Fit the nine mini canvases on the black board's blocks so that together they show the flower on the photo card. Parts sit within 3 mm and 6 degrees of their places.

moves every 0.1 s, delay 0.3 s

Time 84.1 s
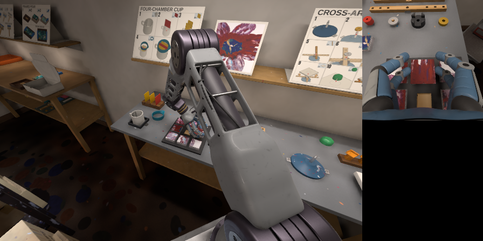C540 R525645398567570473463501407053t518465647i518534646m482535647r482465646e505530354 E480540

R500503500t500497500i500504500m500501500r500499500
Rm500502500r500498500
R500501500i500502500r500498500
Rm500502500r500498500
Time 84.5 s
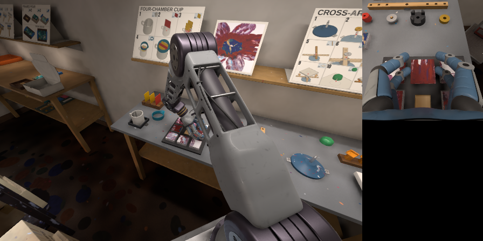C540 R525647397567570474463501407054t518465647i518535646m482535647r482465647e504531355 E480540

Rm500502500r500498500
Rm500503500
hold
Rm500504500
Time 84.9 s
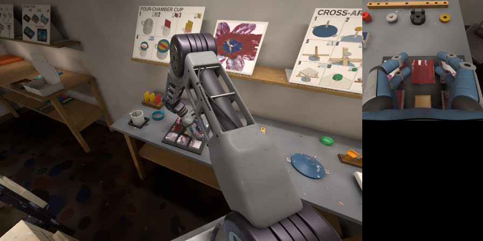C540 R525648397567570474463500407059t518462647i518538646m482536647r482463647e504532355 E480540

hold
R500497500
R501493500500499500500m500504500
R504488503501496500500
R508485507501491500500t500498500i500502500m500504500r500498500
R515485513501483500500m500501500
R522488518502476499500t500498500r500498500
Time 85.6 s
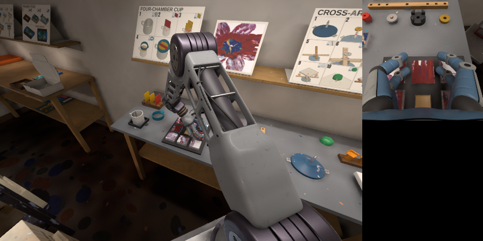C540 R525647397567570474464501407059t518462647i518538646m482538647r482462647e505531355 E480540

R529491524503469499500
R533494529503463498500
R535497531502461498500
R535499531501462499500
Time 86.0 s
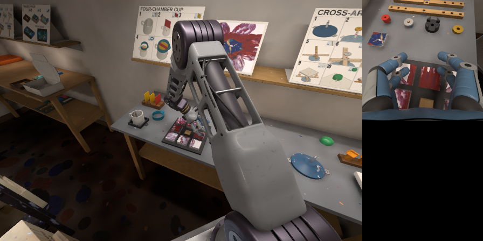C540 R531641403571570491485502401063t518461647i518539646m482541647r482461647e507523351 E480540

R535501531500463500500
R536502531499463500500
R535504532498464500500
R535505532497466500500
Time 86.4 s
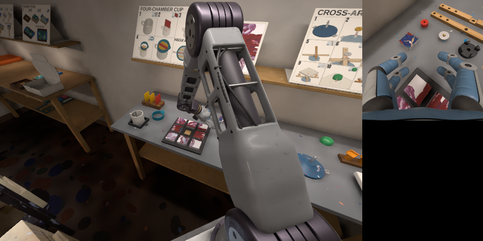C540 R546639417567568530537504407063t518460647i518540646m482541647r482460646e516516349 E480540

R531508529497470500500
R527509524497475500500
R520509518498482500500
R515507512499488500500
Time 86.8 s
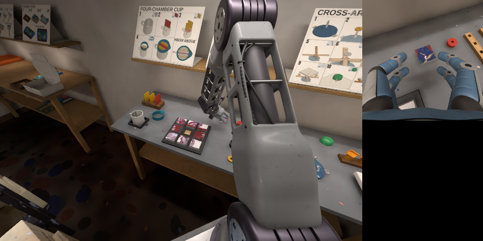C540 R559641432545570556577502436063t518460647i518540646m482541647r482460646e533514350 E480540

R508505507500493500500
R504503503500497501500
R501501502
hold
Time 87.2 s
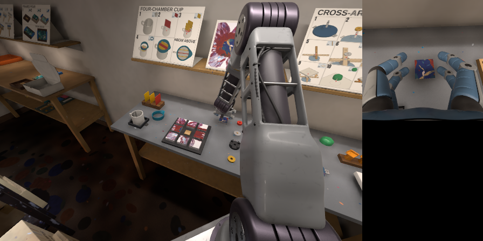C540 R567644440528572564592500460063t518460647i518540646m482541647r482460646e545517352 E480540

hold
hold
hold
R500504501
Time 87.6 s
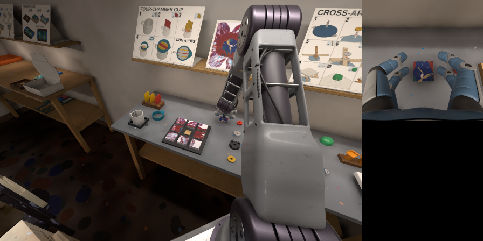C540 R568645441526572564593500463063t518460647i518540646m482541647r482460646e547518352 E480540

R501508502
R501512502
R501513501
R501513500
R501509500t500502500i500498500m500498500r500502500
R500505500t500505500i500495500m500495500r500505500
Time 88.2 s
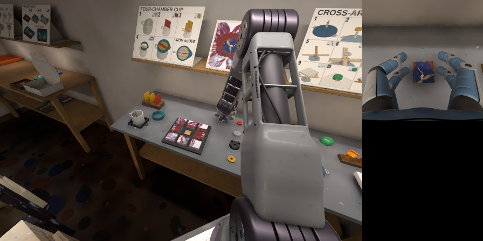C540 R568647442526572564593501463063t518460647i518540646m482541647r482460646e547520354 E480540

R500503500
Rt500505500i500495500m500495500r500505500
Ri500496500m500495500r500505500
Rt500514497i500481496m500480496r500519496
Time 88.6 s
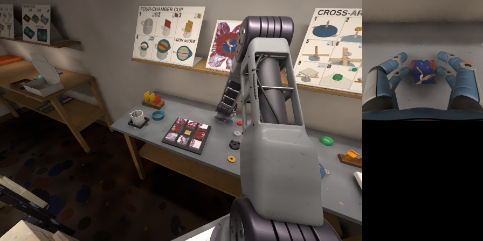C540 R569652442526572564593501462060t518462647i518538646m482539647r482462647e547523355 E480540

Rt500522494i500469490m500468490r500532490
Rt500498500i500502501m500499500r500501500
R500495500m500499500
R499488499500501500500
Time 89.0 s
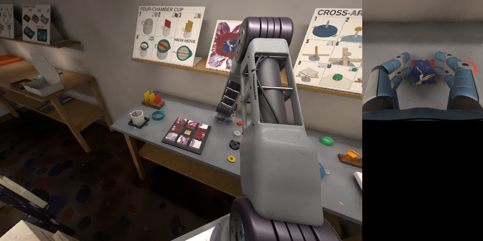C540 R569652442526572565593501463046t518469646i518531646m482534647r482466647e548523356 E480540

R495480497500504500500i500509501
R488477494501507500500t500498501i500504500m500498500r500501500
R478477488502513500500t500498501i500503500m500499500
R470481483503519500500
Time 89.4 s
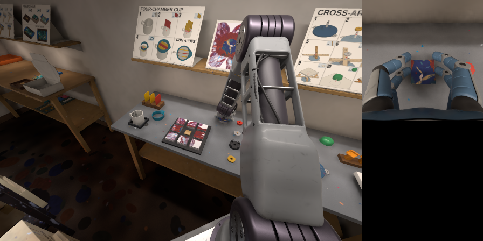C540 R569650442526572564593501462045t518468646i518530647m482535647r482465647e547521355 E480540

R462487479504525500500t500499500
R458493476503529500500
R454497474502532501500
R452499474502535501500m500498500
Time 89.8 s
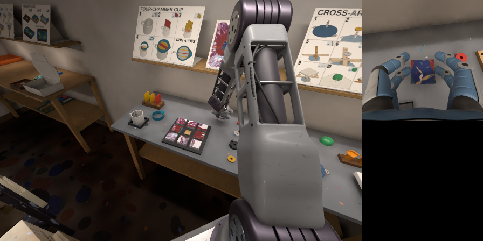C540 R561641437537570561584502447052t518466647i518534647m482535647r482465647e538514350 E480540

R450501474501537501500
R450502474499538501500r500502499
R450503474498539502500
R450505475497540503500
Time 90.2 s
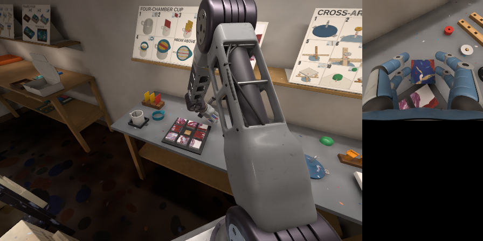C540 R544639426559569542553506416053t518465647i518534647m482535647r482465647e518515349 E480540

R454506477496537503500
R461507481496532503500m500498499
R471507486497525502500r500502500
R480507490498518500500
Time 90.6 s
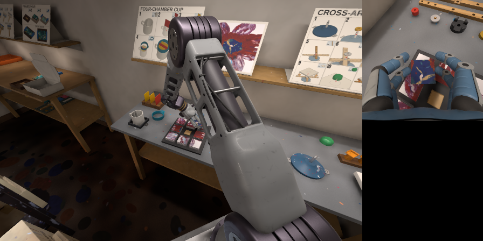C540 R523640413570571505502505400053t518465647i518534647m482535647r482465646e503524350 E480540

R489505494499511500500
R495503497499505500500m500498500
R499501499
hold
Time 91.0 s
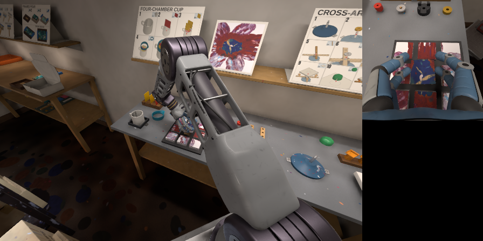C540 R510642405565572477466501406053t518465647i518534647m482535646r482465646e498534354 E480540

Rm500497500
hold
Rr500503500
hold
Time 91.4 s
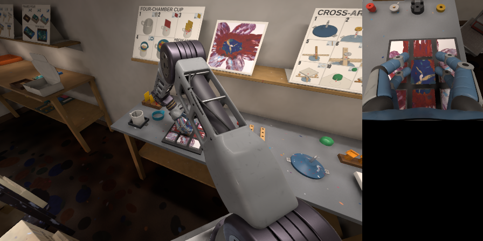C540 R509643404564572473461500408053t518465647i518534647m482535646r482465646e498536355 E480540

hold
R500503500501500501500r500503500
R501507499
R501509499
R501509499r500503500
R500506500500499501500
R500504500t500499500i500502500m500499500r500501500
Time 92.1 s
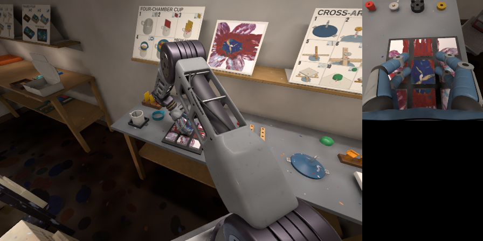C540 R509644404564573474461501408053t518465647i518534647m482535647r482465647e498536355 E480540

R500503500500500500500t500497500i500504500m500502500r500499500
R500503500r500498500
Rm500502500
Rm500502500r500498500
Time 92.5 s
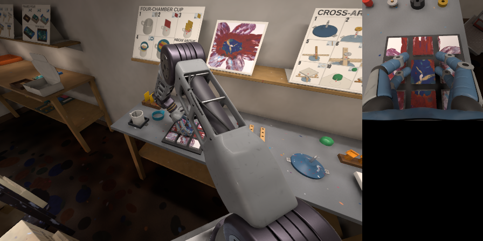C540 R509647404563573474462500407053t518465647i518534647m482535647r482465647e498537355 E480540

hold
hold
R500496500
R500490500
R499480500r500499500
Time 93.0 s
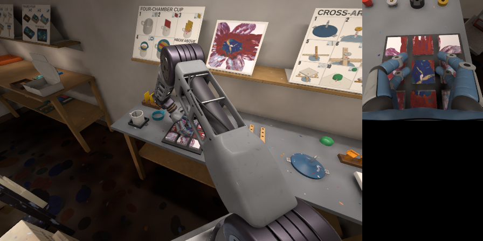C540 R509648404563573474462500408059t518463647i518538647m482537647r482463647e498538356 E480540

R497472500t500498500i500501500m500502500r500498500
R493464502t500495500i500505500m500505500r500495500
R490460504t500492500i500508500m500508500r500492500
R486460505t500490500i500511500m500510500r500489500
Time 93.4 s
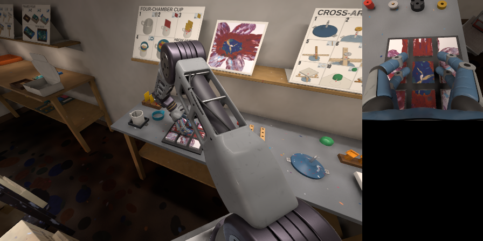C540 R509644404563573474462500408060t518462647i518538647m482538647r482463647e498535354 E480540

R485463505t500489500i500512500m500512500r500488500
R485469505t500488500i500512500m500512500r500488500
R487475504t500491500i500510500m500510500r500490500
R491484503
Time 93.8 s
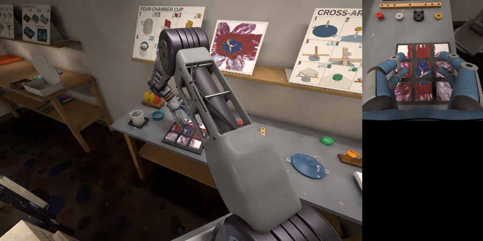C540 R505628405563573474462500408074t518455647i518545647m482545647r482456647e498527350 E480540

R495490502
R498495501
hold
hold
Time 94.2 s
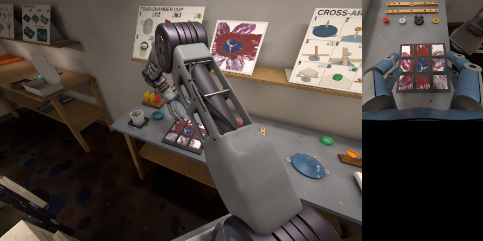C540 R499617407563573474462500408098t518443647i518557647m482557647r482443647e497525348 E480540

hold
hold
hold
hold
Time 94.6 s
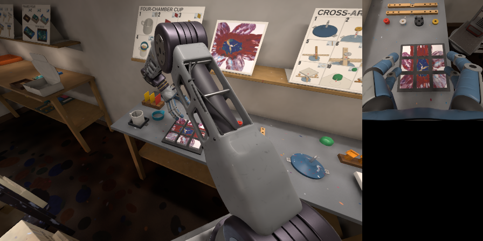C540 R499616407563573474462500408099t518443647i518558647m482558647r482442647e496525348 E480540

hold
hold
hold
hold
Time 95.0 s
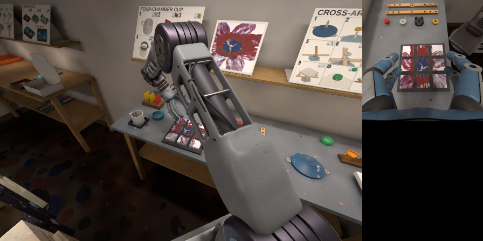C540 R499616407563573474462500408099t518443647i518558647m482558647r482442647e496525348 E480540

hold
hold
hold
hold
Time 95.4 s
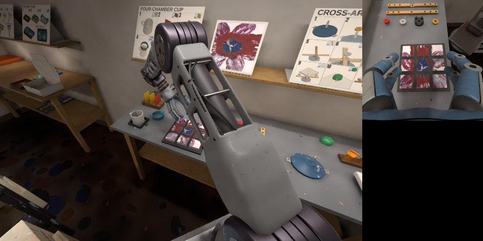C540 R499616407563573474462500408099t518443647i518558647m482558647r482442647e496525348 E480540

done
